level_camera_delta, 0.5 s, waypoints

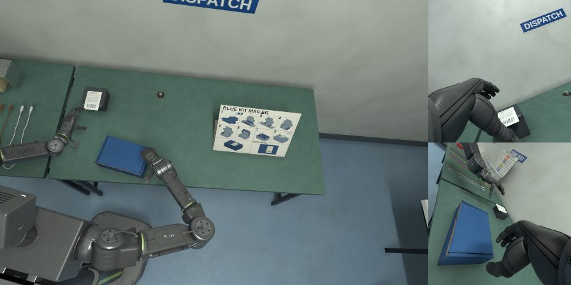R -166 1230 375, -7 99 14, -66 -15 74, 40, tips 13 13 105, 18 66 106, 3 66 105, -11 66 102, -23 68 92. L -502 1263 588, 40 70 60, 7 63 -78, 81, tips 13 11 103, 18 -90 104, 3 -90 105, -10 -90 102, -23 -87 86. Base. Camera 2227, 11 93 36, 99 -12 0

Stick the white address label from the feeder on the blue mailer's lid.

R533489514492477497499t500500500i500500500m500499500r500500500 L491491526534480529500t501500500i500501501m500500500r500500500l500499500 B500500500
